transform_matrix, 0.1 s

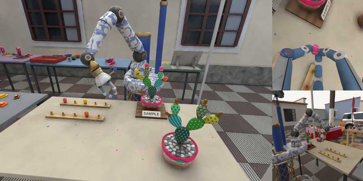R 432 -103 148, -1 56 -83, 100 2 0, 7, tips 0 -22 147, 4 5 143, -3 5 144. Base. Camera 1125 120 506, -90 -12 -41, -14 99 2
matrix: -0.014 1.000 -0.012 0.432 0.829 0.019 0.558 -0.103 0.559 -0.002 -0.829 0.148; gripper: 0.007; thumb: 0.000 -0.022 0.147; index: 0.004 0.005 0.143; middle: -0.003 0.005 0.144
base: 0.000 0.000 0.000

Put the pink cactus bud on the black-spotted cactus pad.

matrix: 0.004 1.000 0.008 0.464 0.821 -0.008 0.570 -0.065 0.570 0.004 -0.821 0.173; gripper: 0.013; thumb: 0.000 0.006 0.131; index: -0.008 -0.014 0.130; middle: 0.014 -0.016 0.126
